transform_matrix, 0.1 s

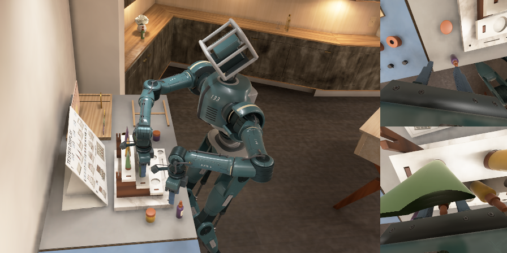R 478 122 113, 1 0 -100, -18 -98 0, 44. L 418 342 149, 0 0 -100, -67 -75 0, 50. Base. Camera 860 1216 1188, -39 -72 -58, -91 41 10
right matrix: 0.984 -0.176 0.005 0.478 -0.176 -0.984 -0.004 0.122 0.006 0.003 -1.000 0.113; gripper: 0.044
left matrix: 0.745 -0.667 -0.002 0.418 -0.667 -0.745 0.000 0.342 -0.002 0.001 -1.000 0.149; gripper: 0.050
base: 0.000 0.000 0.000

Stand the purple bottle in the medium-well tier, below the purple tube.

right matrix: 0.985 -0.175 0.007 0.478 -0.175 -0.985 -0.007 0.122 0.008 0.005 -1.000 0.113; gripper: 0.042
left matrix: 0.745 -0.667 -0.002 0.418 -0.667 -0.745 0.001 0.342 -0.002 0.001 -1.000 0.148
